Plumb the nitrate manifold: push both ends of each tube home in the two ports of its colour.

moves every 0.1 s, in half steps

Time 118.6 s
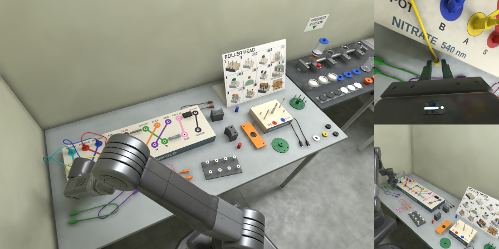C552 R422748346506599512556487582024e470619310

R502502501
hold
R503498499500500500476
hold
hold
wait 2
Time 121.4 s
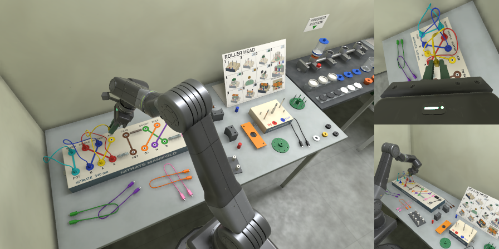C552 R430705394445580476477514596014e504604341

R519526577509480532500
R514542566509480532500
R505566545507480526500
R496582520504482521500
R478586495502490512500
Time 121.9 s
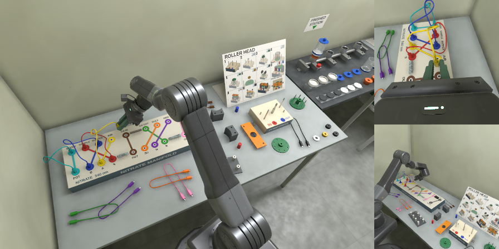C552 R431722407432567469459500591014e504619360

R461576480500496504500
R452550474
R454520475
R474502485
hold
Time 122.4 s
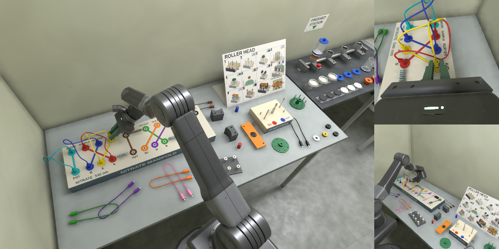C552 R421731402432566469458500591014e496627361

hold
hold
R501500498
hold
R501498498
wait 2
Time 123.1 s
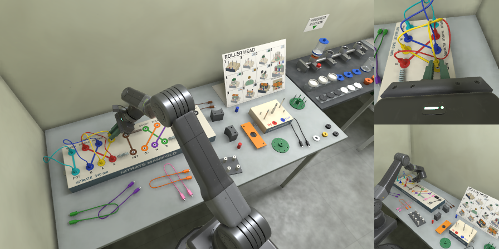C552 R421731402432566469458500591014e496627361

hold
R500504500
R500510500
R500516500
R501520498
R501524498
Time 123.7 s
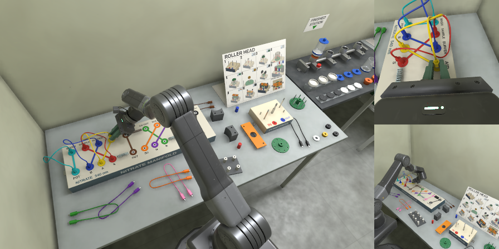C552 R421734402432566468458500591014e495629362

R500532500
R498538499
R499542497
R499540497
R499536497
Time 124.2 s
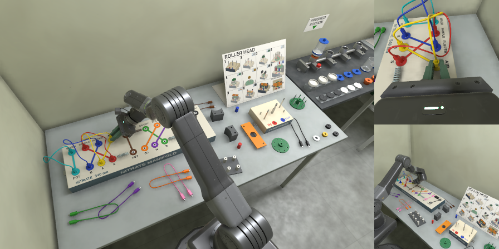C552 R421736402430564468458499591014e495632364

R499516497
R499498497
R499492497
hold
hold
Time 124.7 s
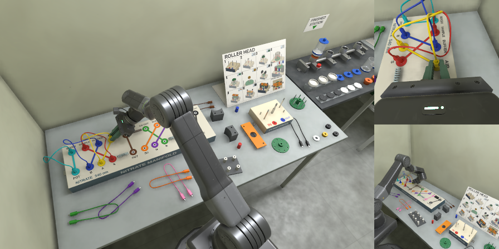C552 R421736402432566468458500591014e495630363

R501494498500500500500
R501496498500500500510
R501498498
hold
hold
R504496500
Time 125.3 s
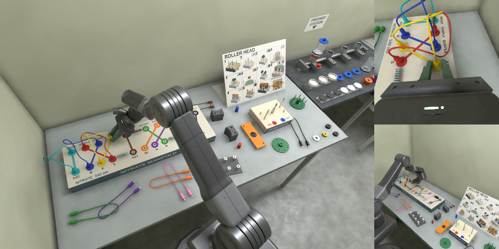C552 R421736402432566469458500591024e495630363

R524482510
R547466523501500496500
R572464536505502487500
R586474543506504479500
R592484550508504475500
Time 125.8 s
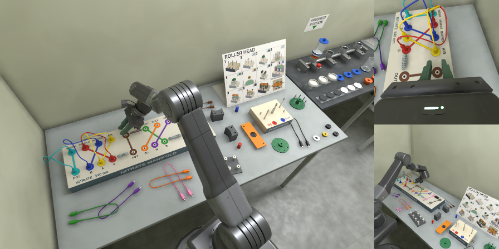C552 R435729409438573472460501592024e502623363

R593494553510502474500
R593500553511502472500
R593502553511504472500
R591502552511504472500
R594502551509504471500
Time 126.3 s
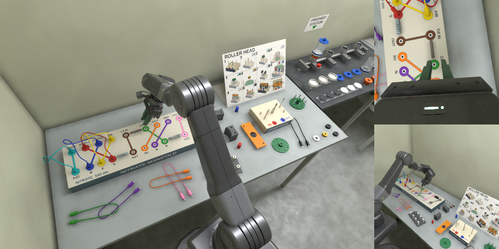C552 R460728424457588481463503593024e510620364

R594504551509504471500
R593504553511504472500
R591504552511504472500
R593504553511502472500
R593504553510502474500
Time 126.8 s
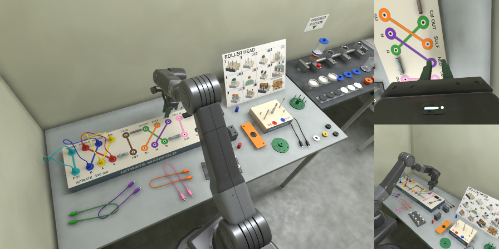C552 R486730438481598490467503594024e516621368

R593504553510504474500
R591504552511504472500
R591506552511504472500
R591508552511504472500
R592510550511504472500
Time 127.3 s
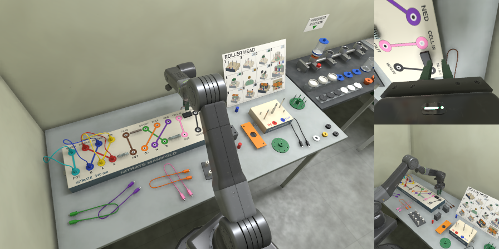C552 R512731452506600499471502596024e521625374

R592512550511504472500
R591514552511502472500
R587518550511502472500
R583520546510504474500
R569518539507504481500
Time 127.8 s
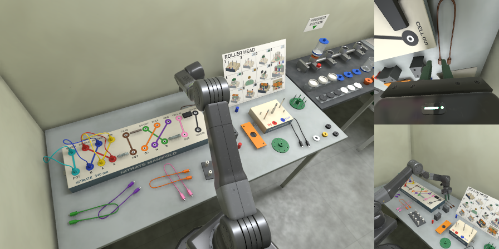C552 R536736466531595507475501597024e526635382

R550512527505502487500
R525504512
hold
R501498498
hold
hold
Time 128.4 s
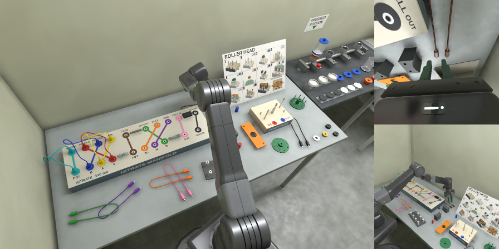C552 R543738470536593509476500597024e528639384

R499498497
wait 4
R497498497
hold
hold
hold
R509518499
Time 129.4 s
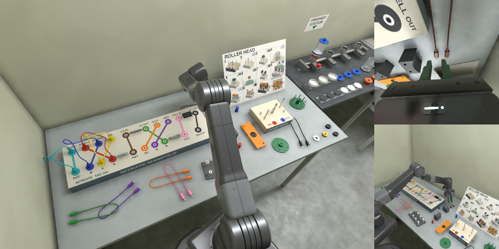C552 R543738470536593509476500597024e528639384

R517540500
R517550500500502500500
R511546500
R505536498
R503524499
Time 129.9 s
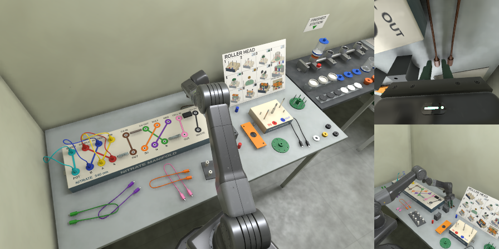C552 R546750471536593509477500597024e529646388

R501512498
hold
hold
R499496497501500498476
hold
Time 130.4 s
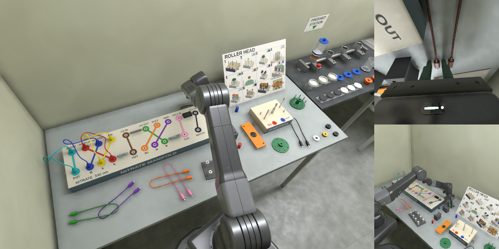C552 R547751471537593509477500597024e529647388

R499498497500500500500
hold
hold
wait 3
R519496516500494500500
R537494532500488500500
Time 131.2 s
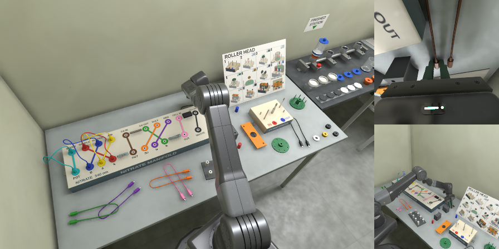C552 R547751471537593509476500597014e529648389

R540498534500488500500
R530500527502490501520
R516500515502494501500
hold
hold
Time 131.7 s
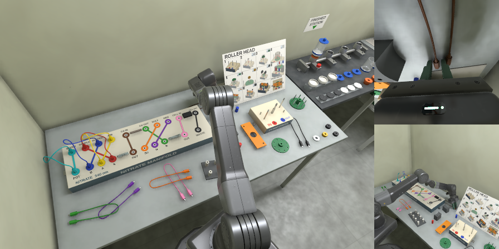C552 R555751478535593512468500595033e534652391

hold
hold
R501494498501500498500
R499482497502500494500
R495468496504500489490
